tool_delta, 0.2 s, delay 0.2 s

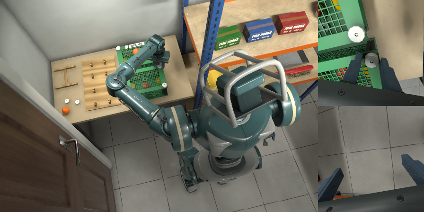R 588 1770 479, 31 92 -23, -93 24 -29, 110. L -67 1288 783, 0 100 1, 97 0 -24, 33. Base. Camera 2205, -5 92 39, 100 5 0

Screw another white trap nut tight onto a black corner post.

R500500500 L500501500501500393500 B500500500
